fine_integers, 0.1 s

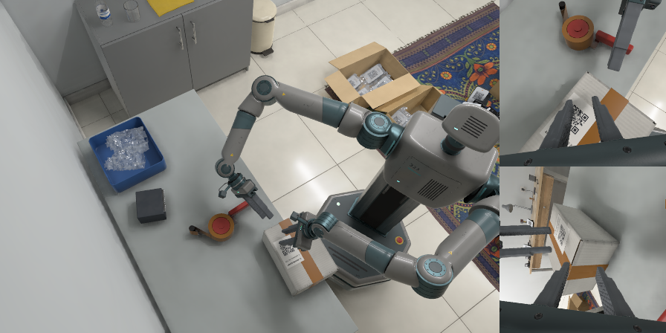R 467 -433 121, 11 86 -50, -6 -50 -86, 50. L 518 -322 163, 13 -40 -91, -95 -31 0, 36. Base. Camera 982 -238 1624, -39 -22 -89, -55 83 4
46716,-43340,12080,-20938,1271,-764,5038,51802,-32238,16339,23043,-16666,5129,3596,0,0,0

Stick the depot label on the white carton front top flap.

47018,-46773,16395,-21436,838,-1113,8638,52924,-27283,19342,23219,-16611,4864,5896,-4,-2,0
